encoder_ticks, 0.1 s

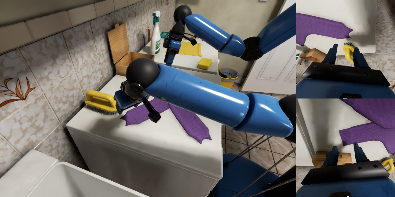R joints 8 28 88 6 -105 -18, 624 -273 946, 19 7 -98, -21 98 3, 50. L joints -5 37 66 21 -79 -38, 726 79 944, 37 -39 -85, 70 72 -3, 50. Torso joints 699. Base. Camera 575 443 1308, 16 -75 -65, -98 -21 0
2143,2368,3044,2115,852,1838,50,1990,2471,2801,2288,1150,1612,50,699,0,0,2048

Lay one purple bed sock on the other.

2143,2374,3050,2115,840,1839,50,1990,2472,2814,2287,1137,1617,50,674,0,0,2048
